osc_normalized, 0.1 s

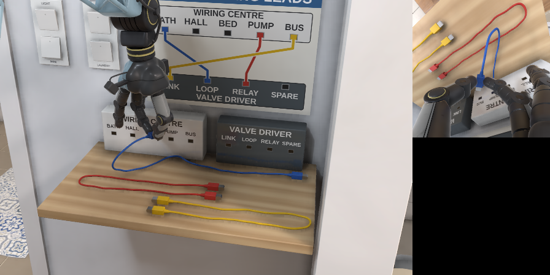R 755 -22 130, 8 -6 -99, 56 83 -1, 11, tips 0 -20 176, 30 95 176, 0 14 178, -30 96 176. Camera -243 -392 626, 87 21 -44, 24 -97 1

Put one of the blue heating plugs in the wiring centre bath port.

[0.015, 0.097, -0.021, -0.017, 0.005, 0.148, 1.00, 0.000, 0.000, 0.000, 0.000, 0.000, 0.000, 0.000, 0.000, 0.000, 0.000, 0.000, 0.000]
